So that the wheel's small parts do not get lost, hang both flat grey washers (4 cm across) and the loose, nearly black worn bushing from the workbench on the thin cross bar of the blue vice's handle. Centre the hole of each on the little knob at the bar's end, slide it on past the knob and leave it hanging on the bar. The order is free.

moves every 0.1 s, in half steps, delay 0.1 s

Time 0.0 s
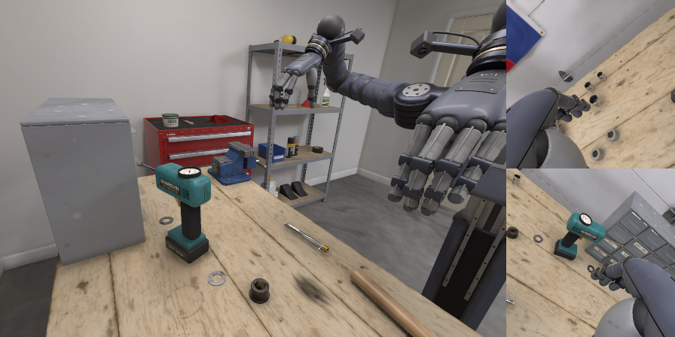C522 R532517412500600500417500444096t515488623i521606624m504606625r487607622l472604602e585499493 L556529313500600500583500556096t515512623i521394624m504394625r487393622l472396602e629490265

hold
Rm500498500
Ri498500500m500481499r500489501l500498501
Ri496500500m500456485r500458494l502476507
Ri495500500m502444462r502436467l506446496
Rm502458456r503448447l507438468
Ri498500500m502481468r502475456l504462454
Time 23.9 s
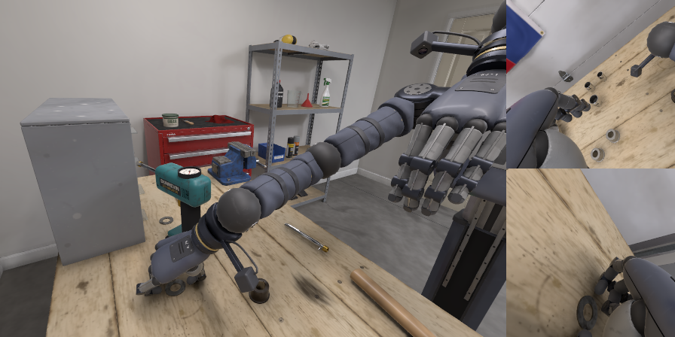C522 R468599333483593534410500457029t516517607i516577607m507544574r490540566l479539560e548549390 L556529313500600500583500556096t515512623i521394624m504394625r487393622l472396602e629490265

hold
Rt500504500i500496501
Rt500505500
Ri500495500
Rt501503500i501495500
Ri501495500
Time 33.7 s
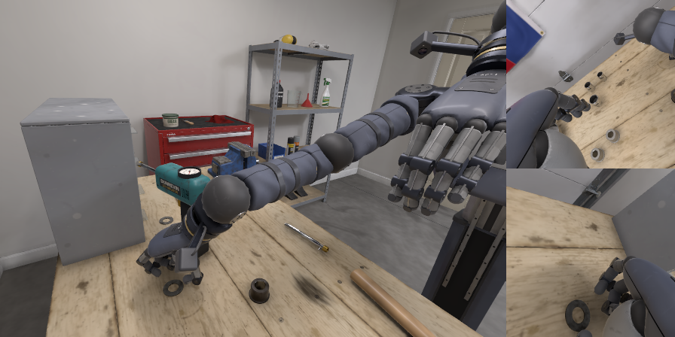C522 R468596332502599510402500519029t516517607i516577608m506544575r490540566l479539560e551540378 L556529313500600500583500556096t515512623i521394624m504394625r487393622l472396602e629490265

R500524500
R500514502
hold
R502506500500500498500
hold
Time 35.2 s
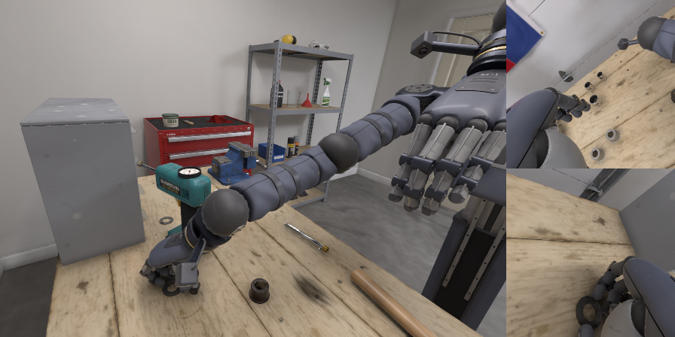C522 R468600332502599510402500520021t516520607i517568607m506544575r490540566l479539560e551540376 L556529313500600500583500556096t515512623i521394624m504394625r487393622l472396602e629490265

Ri501495500
hold
Rt501501499i500499500
Rt501504499i500498499m500500498r500501498l500500498
Rt500505499m500500497r500500497
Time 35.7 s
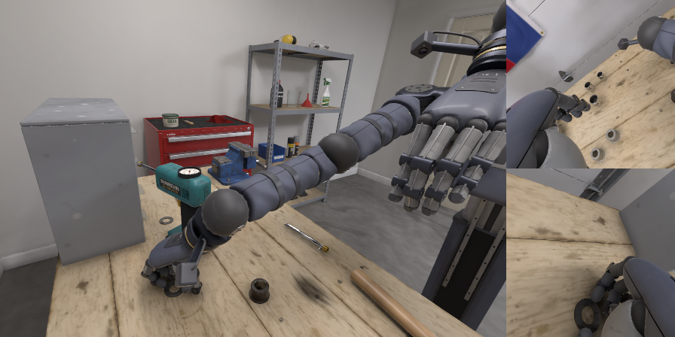C522 R468600332502599510402500520021t517519607i518566607m506544574r490540566l479539559e551540376 L556529313500600500583500556096t515512623i521394624m504394625r487393622l472396602e629490265

R502504500i500497499m500500497l501500497
R500498500m500500497r500500497
R498490500m500500497r500500497l501501497
R498480500t500502498m500500497
R500470502m500500497r500500497l500500498
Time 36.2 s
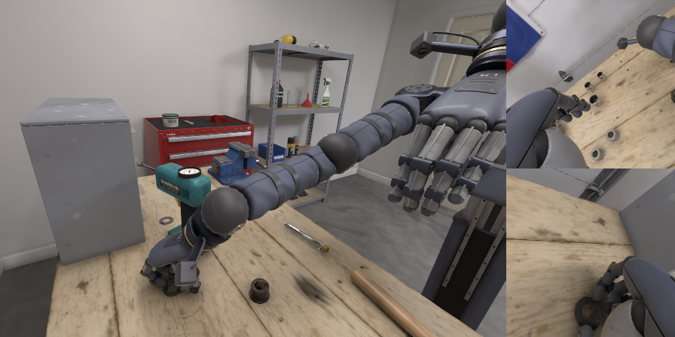C522 R468599332502599510402500520019t517521607i517568608m506544570r491540562l479540555e551540377 L556529313500600500583500556096t515512623i521394624m504394625r487393622l472396602e629490265

R502462502i501495498m500500497l500500498
R502460502
R500474500m500500497r499501498l500501499
hold
R500500500
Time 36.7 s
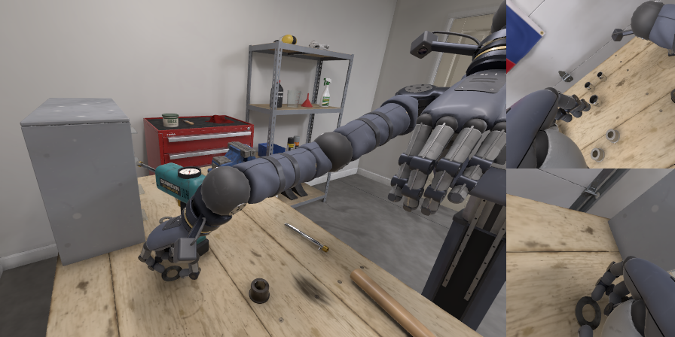C522 R468590332502599510402500520019t517521607i517568608m506544565r490540559l479540553e549540380 L556529313500600500583500556096t515512623i521394624m504394625r487393622l472396602e629490265

hold
R504498498t499501499m500501500r500502499l500501499
R522490483
R542480469500498502500
R566468464501498506500
R585460469501500510500e505544528
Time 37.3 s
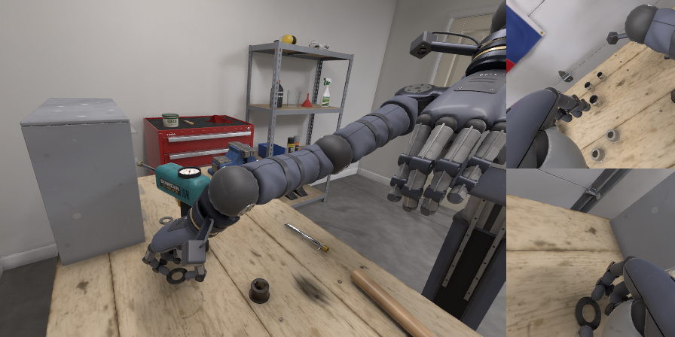C522 R473588329502599510402500519020t517521607i517567608m506545564r490542557l478542552e550542380 L556529313500600500583500556096t515512623i521394624m504394625r487393622l472396602e629490265

R594458490501500512500
R593460519502498514500
R583466550502498514500
R572472574502498514500
R559478585512494513500
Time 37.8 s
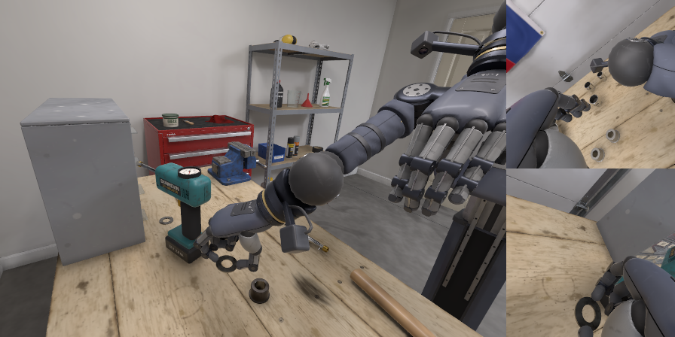C522 R498577332487599511403486517020t517521607i517567608m506545564r490542557l478542552e552559398 L556529313500600500583500556096t515512623i521394624m504394625r487393622l472396602e629490265

R549484587522490513500e490512580
R538488582528488513500e510528563
R530494583530486510500e547564540
R529496587531486508500e557572539
R528498595533486510500e545552557
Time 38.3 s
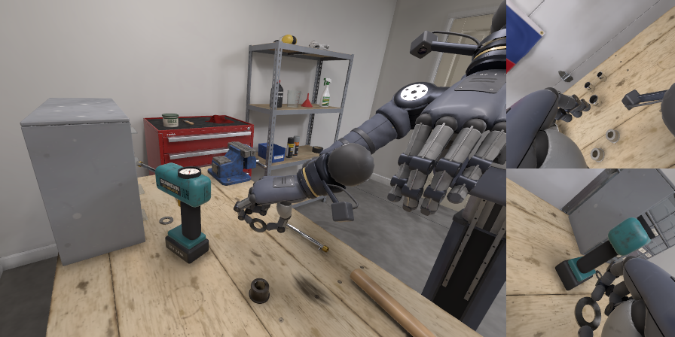C522 R509573355474592528404472502020t517521607i517567608m506545564r490542557l478542552e558571415 L556529313500600500583500556096t515512623i521394624m504394625r487393622l472396602e629490265

R524498600535486510500e541538571
R521500602535486508500e548534577
R519504604535486508500e555532582
R519506604537486505500e561528585
R519506602537486505500e569522586
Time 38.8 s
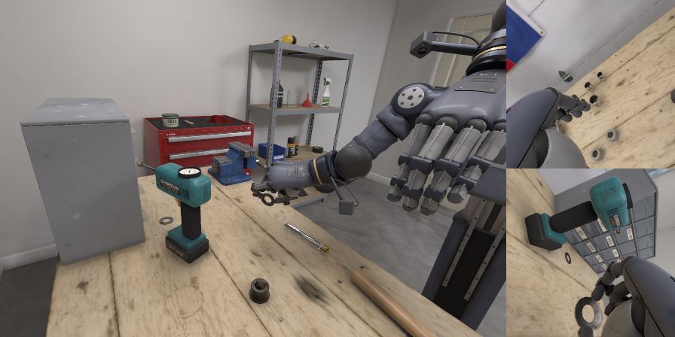C522 R514573381462579548407467482020t517521607i517567608m506545564r490542557l478542552e569579432 L556529313500600500583500556096t515512623i521394624m504394625r487393622l472396602e629490265

R517506605535488506500e563502599
R515508607535490506500
R511510607537490503500
R511514605537490503500
R511516605537492503500
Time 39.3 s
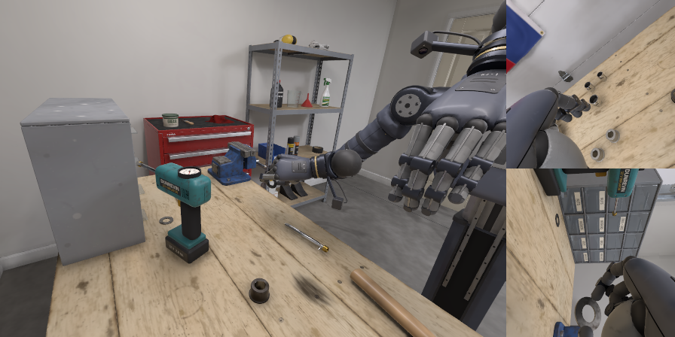C522 R518574413452555568413474459020t517521607i517567608m506545564r490542557l478542552e586572468 L556529313500600500583500556096t515512623i521394624m504394625r487393622l472396602e629490265

R511516605537494503500
R511518605537496503500t498502499i501494498
R511522603537496503500e520390576
R509524604537496503500
R509530604537498503500
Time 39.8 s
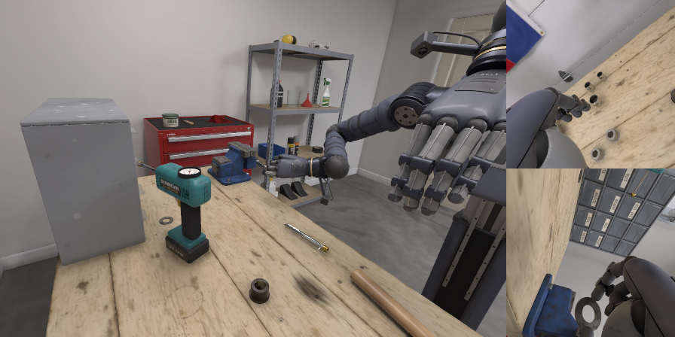C522 R520578442445527579416487447020t515521607i518567608m506545564r490542557l478542552e593543492 L556529313500600500583500556096t515512623i521394624m504394625r487393622l472396602e629490265

R511536603537500503500
R511538589533500504500e522468515
R510538567527500505500e513488506
R507528539517500504500e506500501
R504514516506502501500
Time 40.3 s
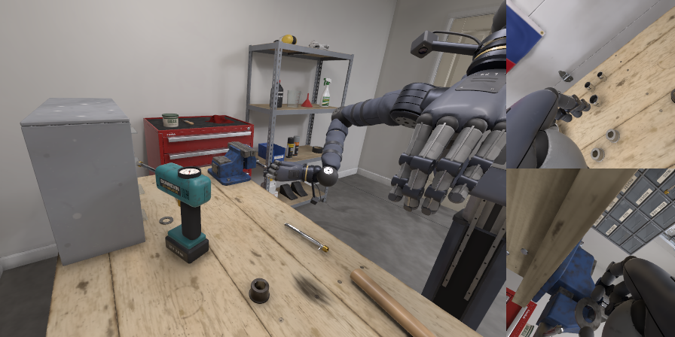C522 R523586465444501583417500444020t515521607i518567608m506545564r490542557l478542552e598535496 L556529313500600500583500556096t515512623i521394624m504394625r487393622l472396602e629490265

R502502502
hold
hold
hold
R496500515502500502500
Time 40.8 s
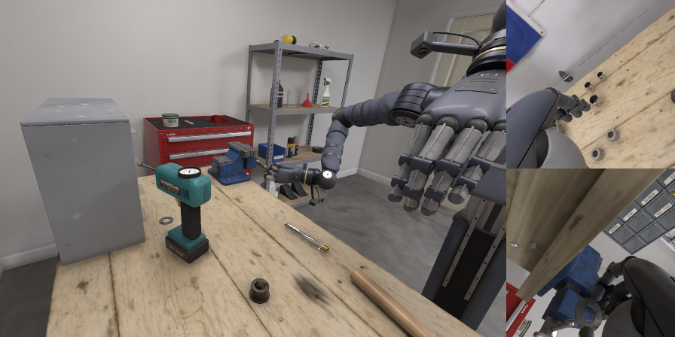C522 R523587466444500583417500444020t515521607i518567608m506545564r490542557l478542552e598535496 L556529313500600500583500556096t515512623i521394624m504394625r487393622l472396602e629490265

R489500528504500503500
R484502532504500503500
R480500531e508496503
R480500531e525504505
R481500529t501502499e535512504
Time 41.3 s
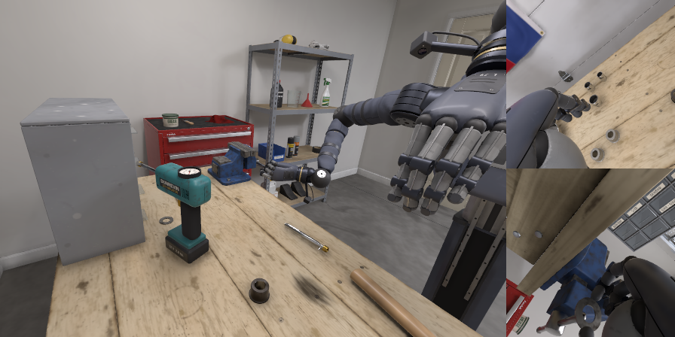C522 R519587473444497583417500444020t515521607i518567608m506545564r490542557l478542552e599534497 L556529313500600500583500556096t515512623i521394624m504394625r487393622l472396602e629490265

R485500524e531512502
R488500520e520508502
R494502513e518510500
R497502506e516512498
R498500502e510508499
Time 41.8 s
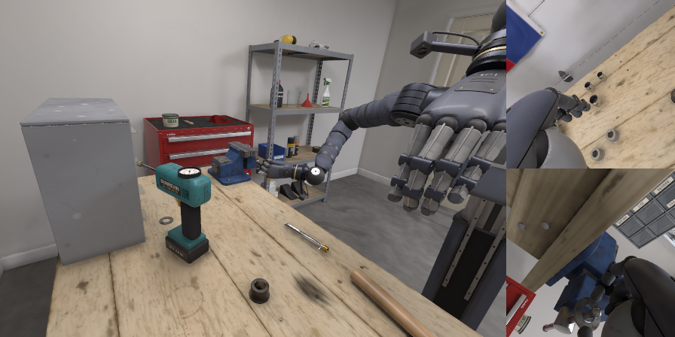C522 R516588479444497583417500444020t517521608i518567608m506545564r490542557l478542552e606537497 L556529313500600500583500556096t515512623i521394624m504394625r487393622l472396602e629490265

hold
hold
Rt499502499i500496498
Rt500501500i500499500e506506499
R502500498t500499500i500501500e512510499
Rt500497500i500502500e510508499
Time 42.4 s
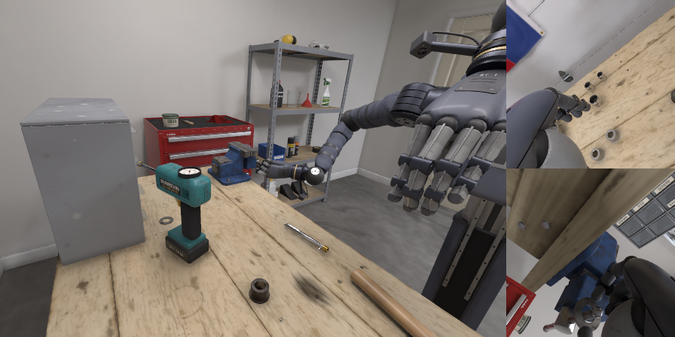C522 R516588479444497583417500444020t517521608i517567608m506545564r490542557l478542552e609539497 L556529313500600500583500556096t515512623i521394624m504394625r487393622l472396602e629490265

Rt499496500i500504500
R500500500t499494501i499510500m500499504r500498502l500499502
Rt500498499m500500506r500498504l501498505
Rt500500499m500499507r500497504
Rm500500505r500500506l500500503
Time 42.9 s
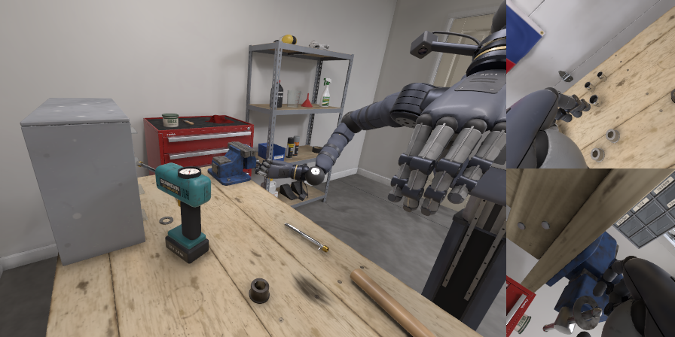C522 R516588479444497583417500444030t516515608i517576608m506544568r490541559l478540554e609539497 L556529313500600500583500556096t515512623i521394624m504394625r487393622l472396602e629490265

R502500498m500500504r500500504l500500502e508506499
R503498496m500500502r500501503l500500502e516514496
R507496491r500500502l501499502e520516496
R512496482m500500501l500500501e524520495
R522498467l500500501e529530490
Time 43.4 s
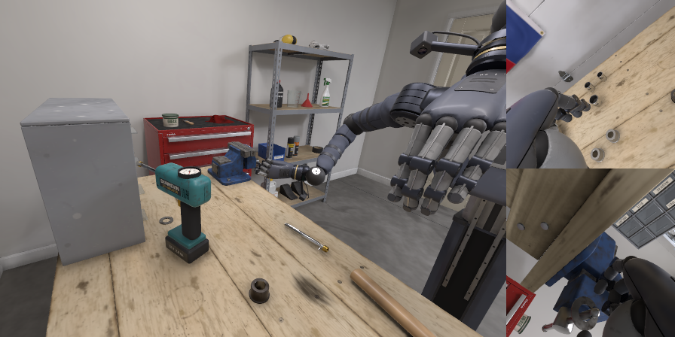C522 R516587478444497583417500444029t516516607i516578608m506544574r490540565l479539558e612541496 L556529313500600500583500556096t515512623i521394624m504394625r487393622l472396602e629490265

R528496452498500500500l500500501
R511478442486496498500
R486460439473494497500
R466456440467492496500
R456462439463492497500e459502497
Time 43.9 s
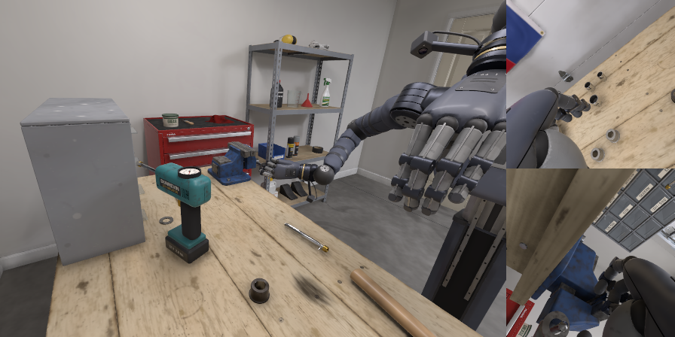C522 R519583465443506582418495443029t516516607i516578608m506544574r490540566l479539560e615547494 L556529313500600500583500556096t515512623i521394624m504394625r487393622l472396602e629490265

R452470435463492497500
R448476436463492495500
R446480438463490495500e446510485
R446484438463490497500e444506485
R446488438463492497500e445510481
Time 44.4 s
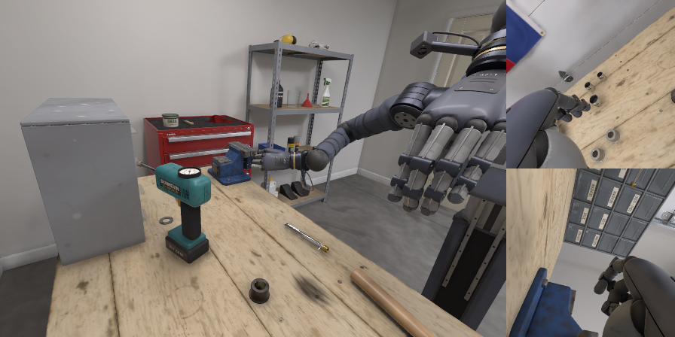C522 R504576446437538568422477441029t516516607i516578608m506544574r490540566l479539560e599550491 L556529313500600500583500556096t515512623i521394624m504394625r487393622l472396602e629490265

R446490438463492497500e447512476
R444494438463492495500
R444496438463490495500
R444496440463490497500
R444500440463490497500
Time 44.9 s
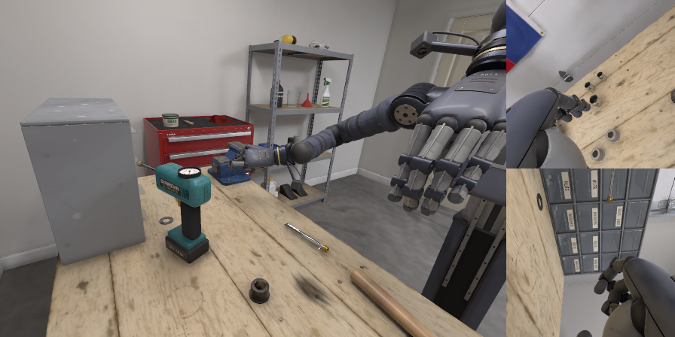C522 R490575430435559549425462446029t516516607i516578608m506544574r490540566l479539560e587553485 L556529313500600500583500556096t515512623i521394624m504394625r487393622l472396602e629490265

R444504440461490497500e463524462
R444506440461492497500
R444508442463492497500
R444510442463490495500
R444514442463490495500
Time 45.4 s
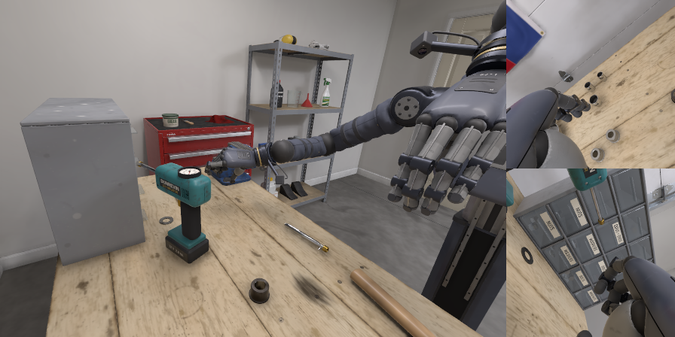C522 R473577411435574517427446457029t516516607i516578608m506544574r490540566l479539560e575562471 L556529313500600500583500556096t515512623i521394624m504394625r487393622l472396602e629490265

R446518442463492497500
R446526442463492497500
R449530446463492497500
R460532457469492498500
R476530471478494499500
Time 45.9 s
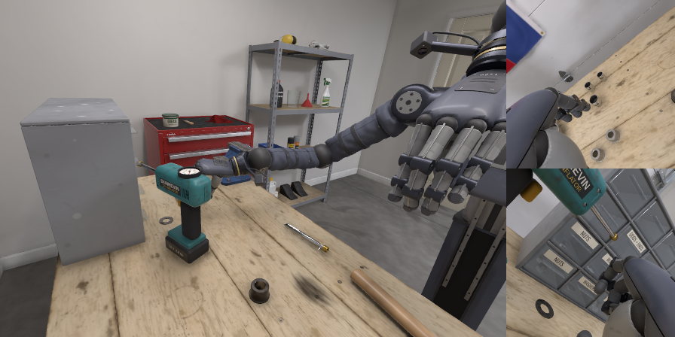C522 R460581395438578489427438470029t516516607i516578608m506544574r490540566l479539560e570568458 L556529313500600500583500556096t515512623i521394624m504394625r487393622l472396602e629490265

R490520485488498499500
hold
hold
hold
hold
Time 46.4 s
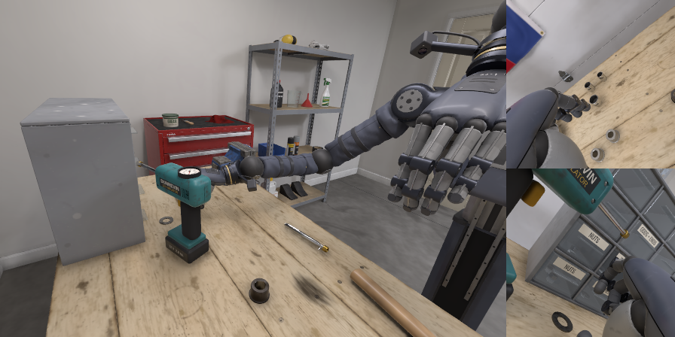C522 R456585391439577479428436475029t516516607i516578608m506544574r490540566l479539560e569571453 L556529313500600500583500556096t515512623i521394624m504394625r487393622l472396602e629490265

hold
R500500500
Rt512506502i499507503m500500504r500500501
Rt537524502i500525508m499508528r500499513l500499503
Rt550544492i505550499m497548550r496523546l497506527
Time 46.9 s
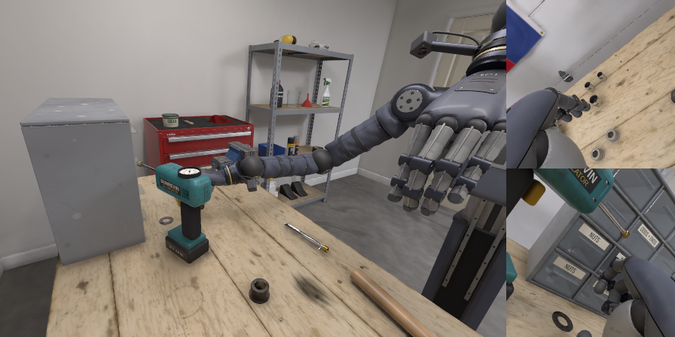C522 R456586391439577479428436475028t522519608i516582610m506544577r490540567l479539560e569571453 L556529313500600500583500556096t515512623i521394624m504394625r487393622l472396602e629490265

Rt542560476i509554488m498593534r493573549l488538544
Rt512563467i509536485m499595503r492603515l479574527
Rt490548470i507516488m500561481r496583486l482575499
Rt486526483i503506494l494543487
Rt490506498i499496504m500499500r500509492l500515489
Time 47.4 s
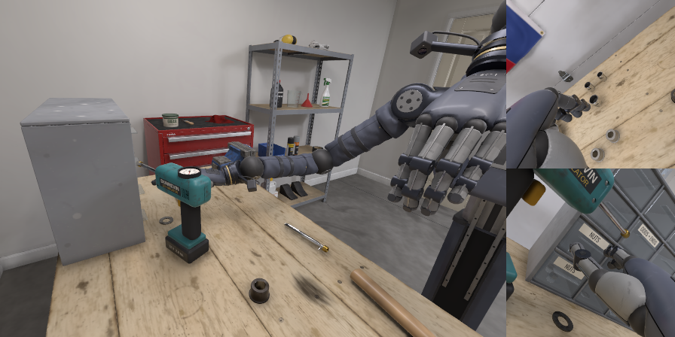C522 R456586391439577479428436475032t569594579i525640601m504643612r482634607l460604599e569571453 L556529313500600500583500556096t515512623i521394624m504394625r487393622l472396602e629490265

Rt496488510i491465524m500466516r501481513l501499501
Rt489473515i491431530m500416506r503434519l506466514
Rt479460510i494418518m502407471r507404488l515429499
Rt467455497i499439503m502436453r507421454l517428470
Rm502476463l507457458
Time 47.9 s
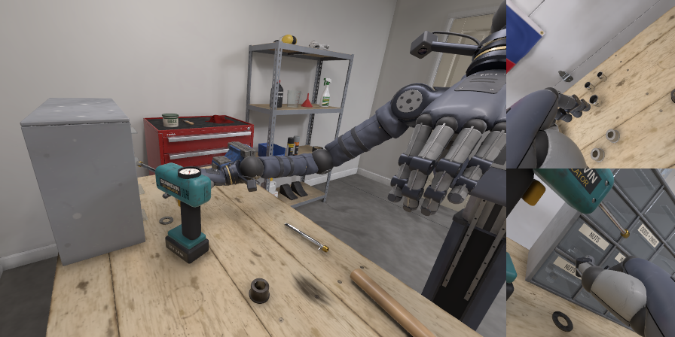C522 R456586391439577479428436475000t548578588i516580629m504567615r485578617l470582604e569571453 L556529313500600500583500556096t515512623i521394624m504394625r487393622l472396602e629490265

Rt484482495m501496487l504489470
Rt493496496i500496499m501499494r500499493l503500489
Rt498498499i500498500r500500496
Rt498498499i500498499
Rl501500499
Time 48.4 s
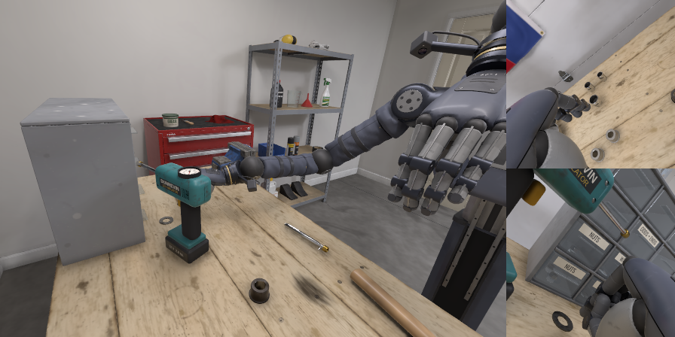C522 R456586391439577479428436475000t522546580i517549625m506544576r490540568l477539561e569571453 L556529313500600500583500556096t515512623i521394624m504394625r487393622l472396602e629490265

hold
hold
R485512496
R471526492
R462534487
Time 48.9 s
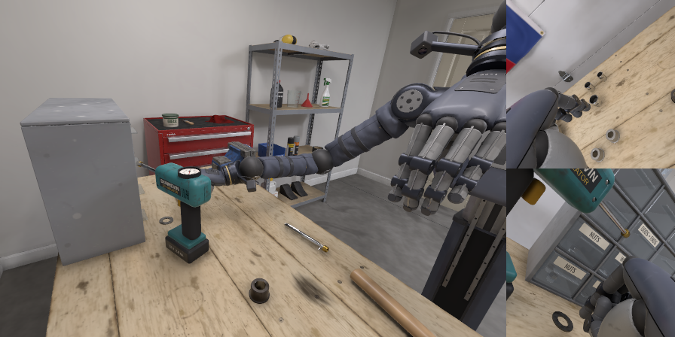C522 R454587390439577479428436475000t521545580i517548624m507544575r490540566l478538560e567571450 L556529313500600500583500556096t515512623i521394624m504394625r487393622l472396602e629490265

R460532487
R473530491
R487524496500500500500
R498520498
R500512502
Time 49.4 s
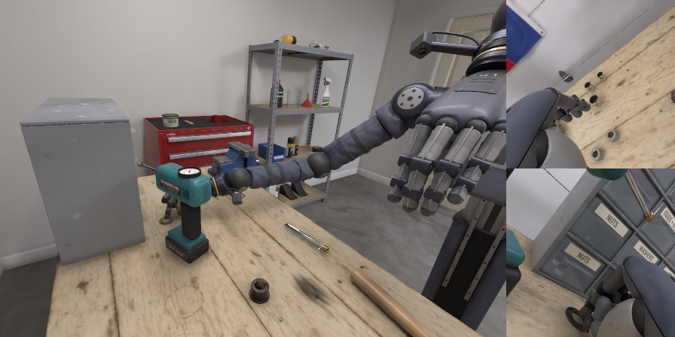C522 R447595388439577479427436475000t521545580i517548624m507544575r490540566l478538560e564571443 L556529313500600500583500556096t515512623i521394624m504394625r487393622l472396602e629490265

R502506502
R506502503i499503501
R518502512
R529502521i500502501
R533500524i500501500
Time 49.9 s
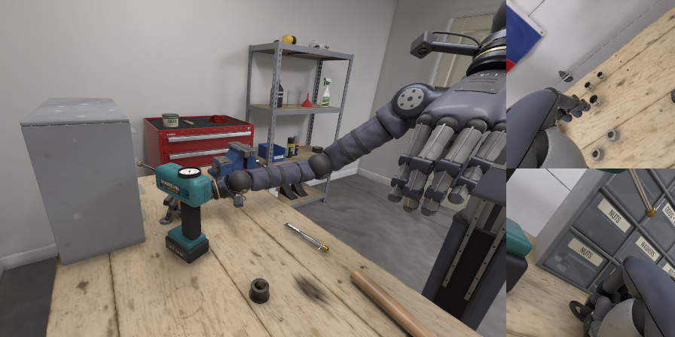C522 R449597389439577479427436475000t521545580i517551625m507544575r490540566l478538560e565572444 L556529313500600500583500556096t515512623i521394624m504394625r487393622l472396602e629490265

R533498524i500499500
R533498522i501494498
R533500520i501495498
R533502522i501495498
R531500522i500497499
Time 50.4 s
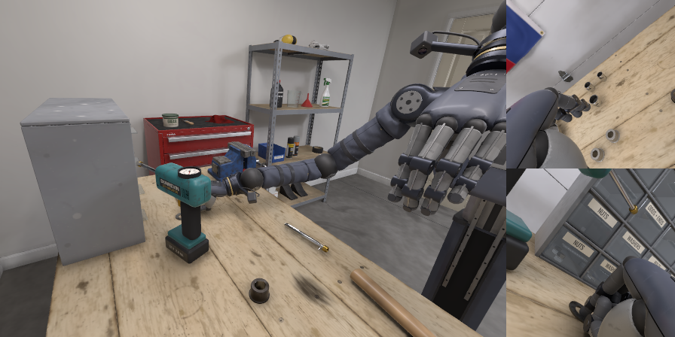C522 R459596396439577479428436475000t521545580i517548624m507544575r490540566l478538560e575575454 L556529313500600500583500556096t515512623i521394624m504394625r487393622l472396602e629490265

R520496514i500499500
R504492503
R498480498i500498499e490484513
R495470495500500498500i500501500e482474518
R493472495504500485500e463452525
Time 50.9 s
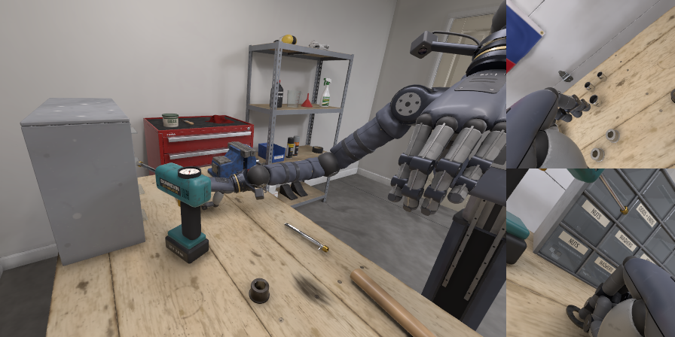C522 R462594398439577479427436475000t521545580i517546624m507544575r490540566l478538560e576574458 L556529313500600500583500556096t515512623i521394624m504394625r487393622l472396602e629490265

R493478495509498473500i500502501e445432527
R492482497512500466500i500499500
R492488497514500464500i500499500
R492486497512500464500i499500500
R492486497512500464500i500501500
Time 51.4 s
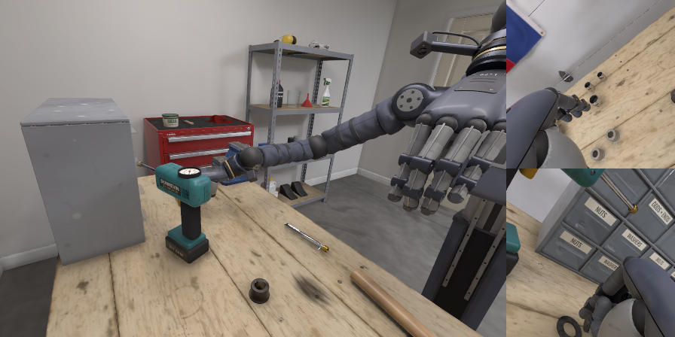C522 R460589397462592487413460471000t521545580i517547624m507544575r490540566l478538560e561555462 L556529313500600500583500556096t515512623i521394624m504394625r487393622l472396602e629490265

R492486497512500464500
R492486497512500464500
R491486495512498464500i500499500
R491486493510498467500i500500501
R495490495507500479500
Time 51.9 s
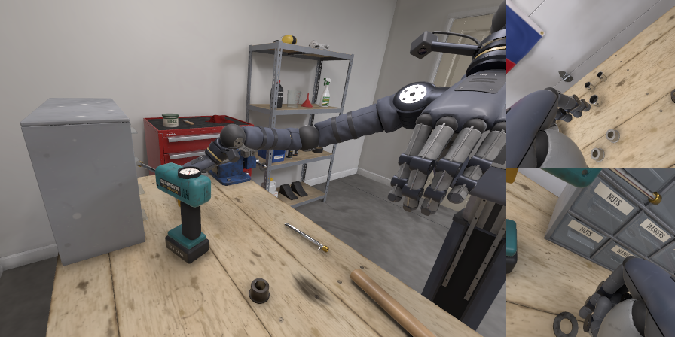C522 R459586397491600497406491468000t521545580i517548624m507544575r490540566l478538560e551549453 L556529313500600500583500556096t515512623i521394624m504394625r487393622l472396602e629490265

hold
hold
hold
hold
hold
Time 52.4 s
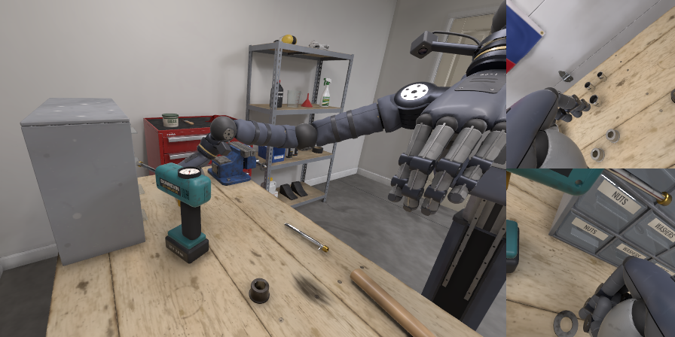C522 R459585397501600500405501468000t521544580i518547624m507544575r490540566l478538560e548547448 L556529313500600500583500556096t515512623i521394624m504394625r487393622l472396602e629490265

hold
Rt500500506i499508502
Rt498494525i497526505
Rt496473541i497543503
Rt495450536i498550498l501500500
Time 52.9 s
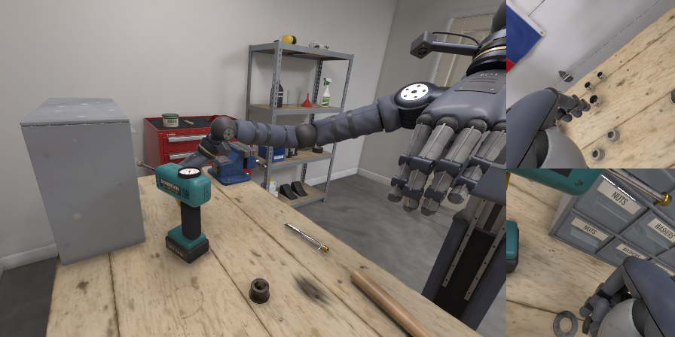C522 R459585397501600500405501468000t521544588i517553626m507544575r490540566l478538560e548547448 L556529313500600500583500556096t515512623i521394624m504394625r487393622l472396602e629490265

Rt496450519i500537495
Rt498467503
Rt499486498
hold
hold
